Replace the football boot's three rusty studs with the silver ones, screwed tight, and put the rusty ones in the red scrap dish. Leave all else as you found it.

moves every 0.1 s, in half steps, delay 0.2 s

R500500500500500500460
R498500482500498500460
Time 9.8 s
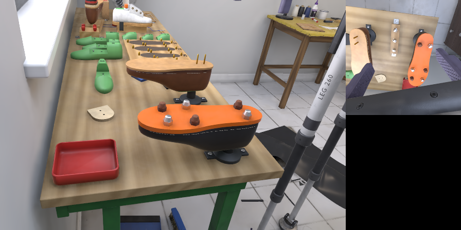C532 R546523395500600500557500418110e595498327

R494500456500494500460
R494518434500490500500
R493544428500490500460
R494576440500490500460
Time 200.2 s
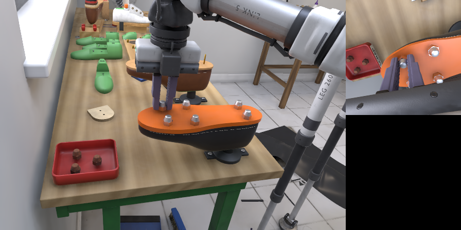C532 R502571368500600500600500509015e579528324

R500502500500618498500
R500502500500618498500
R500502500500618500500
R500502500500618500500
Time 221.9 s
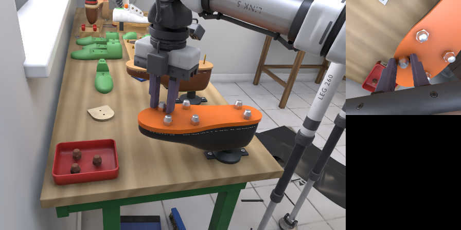C532 R502572368500600500594500466025e580523324

R500500500500378500500
R500500500500378500500
R500500500500380502500
R500498500500380502500
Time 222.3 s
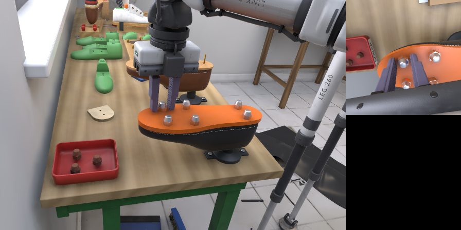C532 R502572368500600500589500546025e581519325

R500500500500378502500e502486504
R500500500500378500500e500500500
R500500500502380500500
R500500500500380500500e500500500
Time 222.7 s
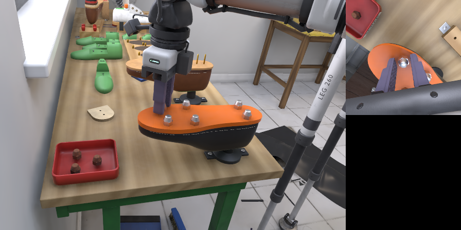C532 R502572367500600499525501597025e582514326

R500500500500378500500e502504498
R500500502500378500500
R500500500500378502500e500504498
R500498500498380502500e500504498
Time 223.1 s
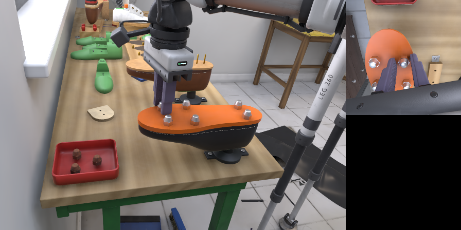C532 R502572367500600500445500584025e582514326

R500502500500384500500
R500500500500406500500e501492504
R500500500500432500482e499512496
R500500500500458500500
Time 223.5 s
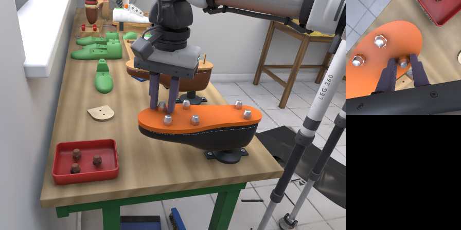C532 R502572367500600500401500517025e582514326

R498500500500476500500
R500500500500490500500
hold
hold
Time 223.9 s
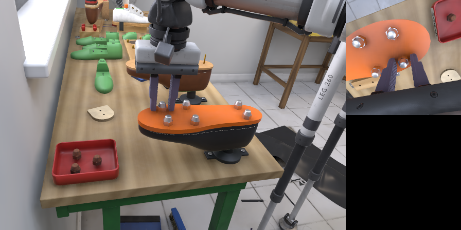C532 R502572368500600500402500482020e582515326

R500500500500500500500
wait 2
R500500500500542500500
R500500500500586500500
R500500500500612500500
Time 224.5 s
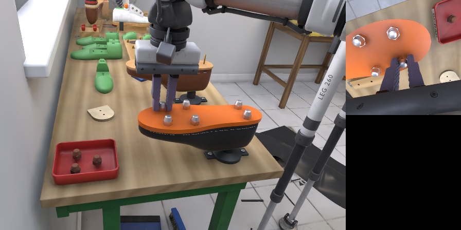C532 R502572368500600500402500481015e582515326

R500500500500612500500e495530493
R500500500500612500500
R500500500500612498500
R500500500500614498500
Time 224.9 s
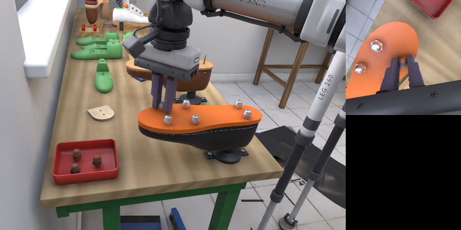C532 R502572368500600500415500553015e581519325

R500500500500614500500
R500500500500612500500
R500500500500612500500
R500500500500612500500
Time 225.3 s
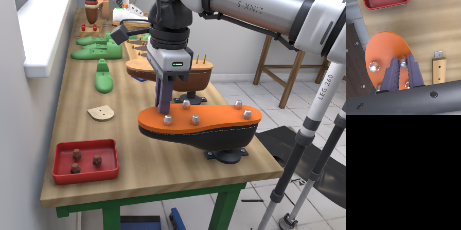C532 R502572367500600500477500597015e580524324

R500500500500614500500
R500500500500614500500
R500500500500612500500e496520499
R500500500500612498500
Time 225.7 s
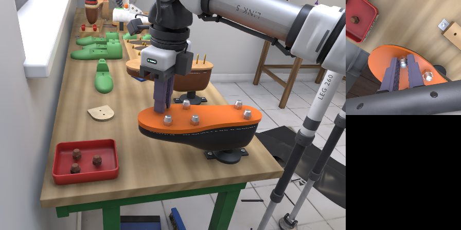C532 R502572367500600500552500586015e579527324

R500500500500612498500
R500500500500614500500e502486502
R500500500500614500500
R500500500498612500500
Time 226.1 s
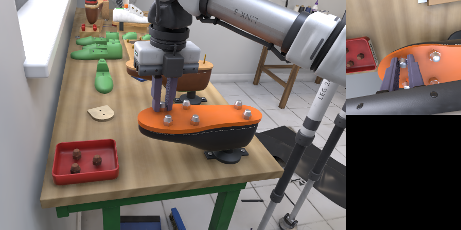C532 R502572367500600500597500525015e579530324

R500500500500612500500
R500500500500612500500
R500500500500610500500
R500500500500598500500e502482502
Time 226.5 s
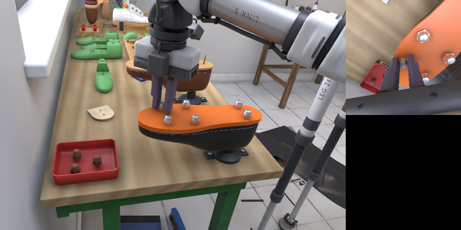C532 R502572367500600500587500450015e579529324

R500500500500578500500
R500500500498546500500
R500500500500522500500
R500500500500508500500
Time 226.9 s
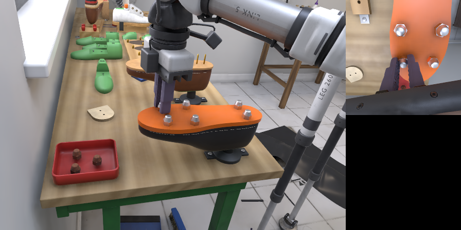C532 R502572367500600500544500410016e579528324

hold
hold
R500500500500502500510
R500500500500502500509
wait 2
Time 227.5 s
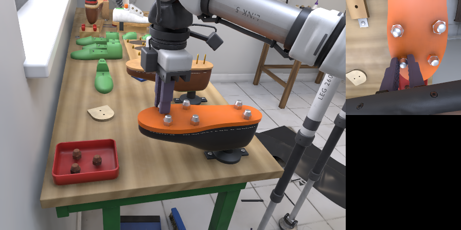C532 R502572367500600500540500408016e579528324

hold
hold
R500488500
R500466500
R504438503500500500540
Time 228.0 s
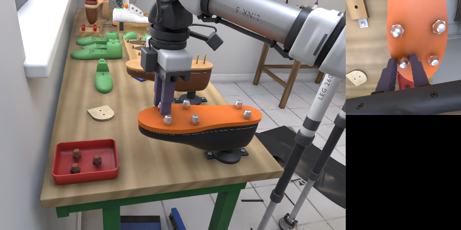C532 R502572367500600500539500408025e579528324

R513416504500500500540
R532412510500500500540
R552420515500500500540
R571434521500500498531
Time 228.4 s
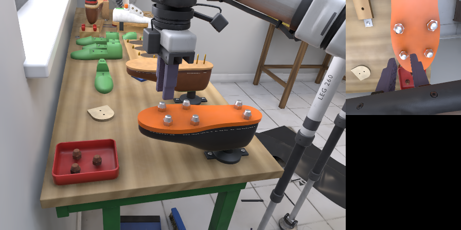C532 R503561368500600500539500408025e579523325

R582444524
R580456524
R569466521500500500500
R548476514
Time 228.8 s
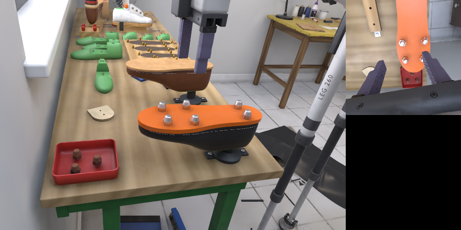C532 R516547372500600500539500408065e586516323

hold
R506498501
hold
hold
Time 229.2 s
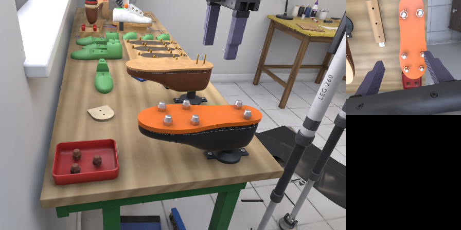C532 R526542375499600499539500408070e592513321

hold
hold
hold
hold
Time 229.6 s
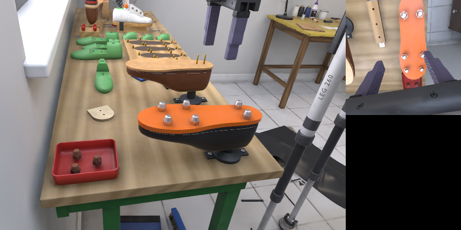C532 R526542375500600500539500408070e592513321

hold
hold
hold
hold
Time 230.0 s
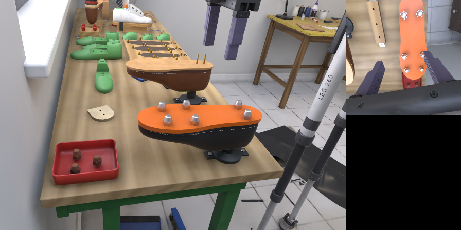C532 R526542375500600500539500408070e592513321

done
